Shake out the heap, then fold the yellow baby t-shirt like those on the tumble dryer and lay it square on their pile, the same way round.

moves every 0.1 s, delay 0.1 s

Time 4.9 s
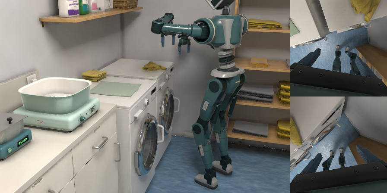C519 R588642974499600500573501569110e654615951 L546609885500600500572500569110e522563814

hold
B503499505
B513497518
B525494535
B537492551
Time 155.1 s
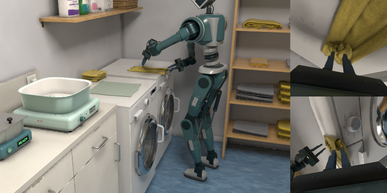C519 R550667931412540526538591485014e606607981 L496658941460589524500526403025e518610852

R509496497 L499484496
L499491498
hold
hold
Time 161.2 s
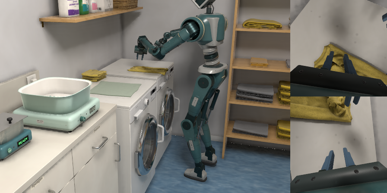C519 R519649987443581485418446518029e623587999 L489651953488587549599513501031e526618858

B505495546
B506494558
B507494562
B506495558
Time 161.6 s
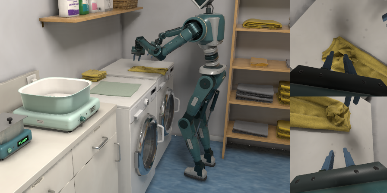C519 R506649976445581479416446508029e609587999 L481651939482587547598513513031e528618849

B505496546
B503498527
hold
hold
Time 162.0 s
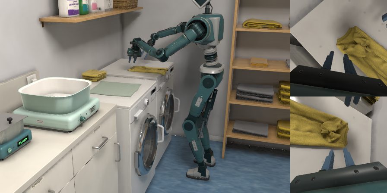C519 R492649961449581472416446497029e591587999 L472651921476586544596513526031e532618839

L500500500
hold
hold
R498501500498503499500 L499501501501499500500
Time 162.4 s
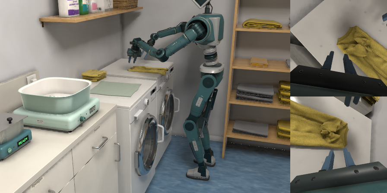C519 R492648962449581472416446497029e591587999 L472651921476587544596513526031e532618839

R495502500496507498500 L498502503501498499500
R492503500493511496500 L497503504502497498500
R489504500492513495500 L496503505503496499500
R489504500491514495500 L496503506503495499500
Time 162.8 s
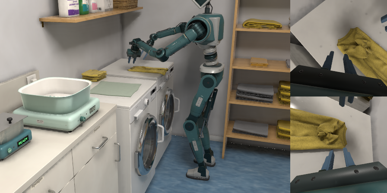C519 R490650962449581471414450510029e589588998 L471652922476586545595511529031e532618840

R488504500491515496503 L496504506503495498500
R489504501491515496500 L496503506503495498500
R489504500491515495500 L496503506503495499500
R488504500491515495500 L496503506503495499500
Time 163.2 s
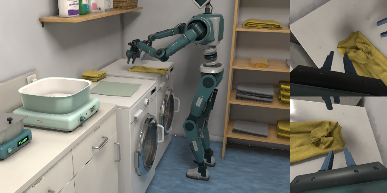C519 R485651962448580471416458535032e586590995 L470653924475585547593507536031e533618842

R488504500491515495500 L496504506503495498500
R489505501491515495500 L495504506503495498500
R489505500491515495500 L495503506503495499500
R489504500491515495500 L495503506503496499500
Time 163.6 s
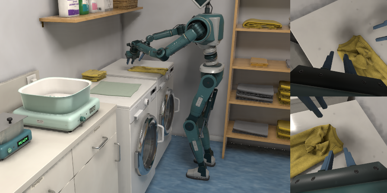C519 R481653962448580472423470557032e582592991 L468655927474583549590503543031e533618845

R488504500491515495500e489500489 L496504505503495498500
R488504501491515495500 L496503506503495498500
R488505501491515496500 L496504506503495498500
R490509500490515495500 L496507506503495499500
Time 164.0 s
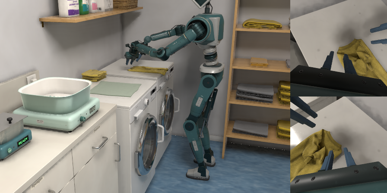C519 R476655962447580472436484575032e578592986 L466656929472582550587499549031e534618847

R491514500491515495500 L496511504503495499500
R491516500491515495500 L496514504503496499500
R491515500491515496500 L496513504503496498500
R493512500493512496500 L498511503502496498500
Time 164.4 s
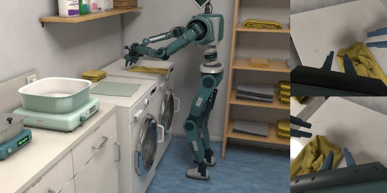C519 R472660962447580472453500589032e574596980 L465661931471580552584495555031e534618850

R495509500495509497500 L498508502501497499500
R497505500497505499500
L499501501
R500500500500500500500
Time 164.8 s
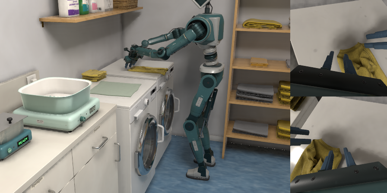C519 R470664962446580473464507593032e572598976 L464664932470580552581493558031e535618851

hold
R500500500
R500504501 L501504500501499500500
R500507501 L501508500
R500509501 L501510500
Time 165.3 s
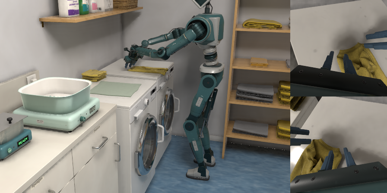C519 R470664962446580473464507593032e572598975 L464664932470580552581493558031e535618852

R499509501 L501509501
R499508502 L502509500
R500507501 L501508500
R500505500 L501506500
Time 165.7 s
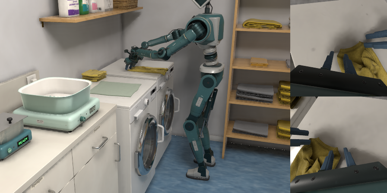C519 R470668963446580473464507593032e571601972 L465668933470579553581493558031e536619852

R500505501 L501504501
R499503501 L501503500
L500502500
hold
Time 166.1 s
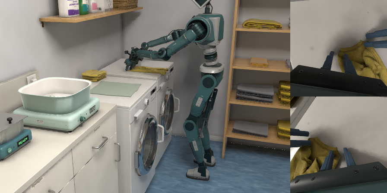C519 R470669963446580473464507593032e570601970 L465670933469579553581493558031e537619853

hold
hold
R500503500 L500502500
R500503500500500500495 L500502500500500500496
L500502501
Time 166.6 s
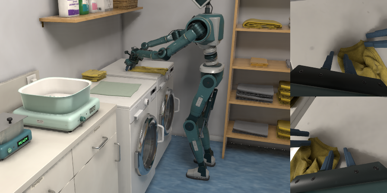C519 R470669963446580473464507593031e571601970 L465670933469579553581493558030e537619853

R501503497500499500495 L500501501500500500495
R502503496 L501501501
R502502495500499499495 L502502501500500500495
R502502495 L502502502
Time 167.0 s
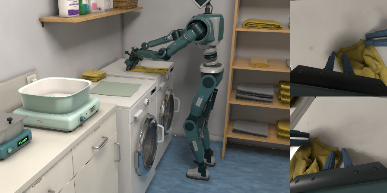C519 R470669963445579473464506593023e571601971 L465670933469579553581493558022e537619853

R502502496500500499493 L502501502500500500494
R502502497 L503501502
R502503499500500500497 L503502502499500500497
R501503497 L503502502
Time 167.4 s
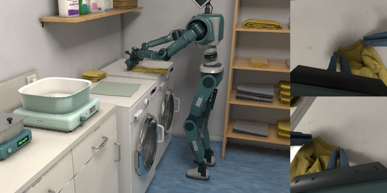C519 R471669961446580473463507593011e571601972 L466670934469579553581493558011e537620853

R502503498500500499497 L502502502500500500497
R502503497 L502502502
R502503499501500499505 L501502501500500499504
R501503499
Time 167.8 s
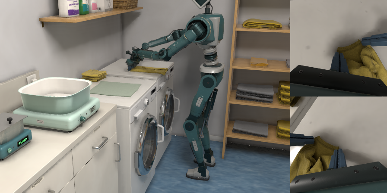C519 R471669960446580473463507593002e572601973 L467670934469579553581493558003e538620853

R501503500500500500497
L501502500499500500497
hold
L500502500500500500500
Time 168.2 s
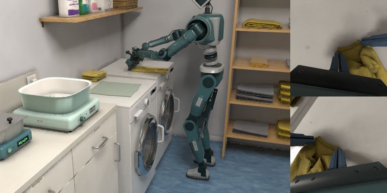C519 R471669960446579473463507593002e572602973 L468670934469579553581493558005e538620853

hold
hold
hold
L500502500
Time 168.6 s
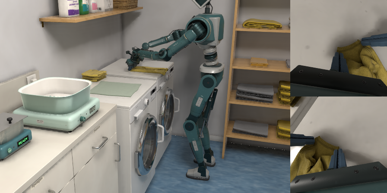C519 R471669960446579473463507593002e572602973 L468670935469579553581493558002e538620853

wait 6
R502500500501500499500 L502499500499501500500
R505498499 L504497499
R507494498501499500500e506492515 L507493498499502501500
R509490497501498501500 L509489498499502501500
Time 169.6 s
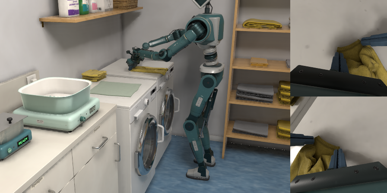C519 R472669960446580473463506593002e573601975 L469670934469580552582494558002e538621852

R512486497502497502500 L511486497499503502500
R514484497502497502500 L513484496500504503500
R516482496503496503500 L516482496500505505500
R518481495504495504500 L518481496499506505500
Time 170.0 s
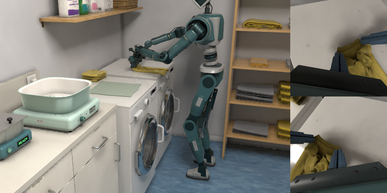C519 R478662958445579473458501591002e579595986 L474662933468578553585498553002e540625845

R519480494504494505500 L518481495498506506500
R518481495504493505500 L518482495498507506500
R518482494505492505500 L518482495499507507500
R518482494505492505500 L518483496499508507500
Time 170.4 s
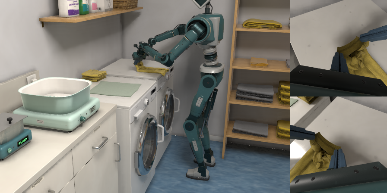C519 R485655956442577473451493587002e584591993 L481655931467577555589506546002e541628840

R518483494505492505500e513486514 L518484496498508508500
R518485495506492506500 L518485495498508508500
R518486495507492507500 L518486495498508509500
R518487494507492507500 L518487495498509509500
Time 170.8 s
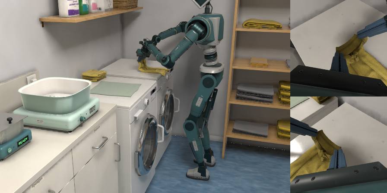C519 R492648953439574473443482580002e590586999 L489648929464574557592518536002e542630834

R517488494507492507500 L518489496497509509500
R517489495507491507500 L518490495497509510500
R517491495507492506500 L516491496497508510500
R515493495507492506500 L515493496497507509500
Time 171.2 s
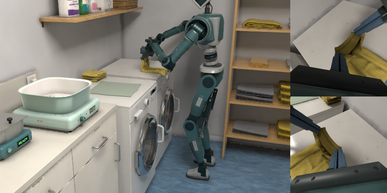C519 R499643951435571473436468570002e597584999 L496644926461571559592532523002e543630828

R513495496506494505500 L513495496498506507500
R511497497505495505500 L511497497498506506500
R506498498 L507498499
hold
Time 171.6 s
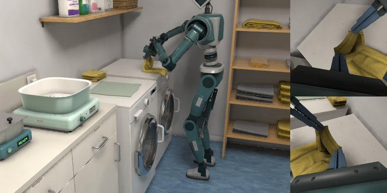C519 R505641949432568473433458561002e601584999 L501642925459568560590542514002e544631824

R500500500500499500500
hold
L500500500500500501500
hold
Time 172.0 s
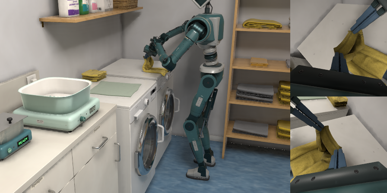C519 R505641949432568472433458561002e602584999 L501641925459568560590542514002e544631824

hold
R503498500502499501500 L502498498500502502500
R507495499503497503500 L506497497499503504500
R511494497505495505500 L511496496498505506500
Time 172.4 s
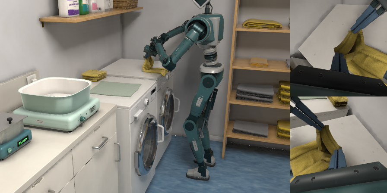C519 R506640949432568473433456559002e602584999 L502641925458567561589544513002e544631823

R514496496506494506500 L514497496498506508500
R516498496508493507500 L515498495497507510500
R517498495508492507500 L517499495496508510500
R518500495509492507500 L518500495496508511500
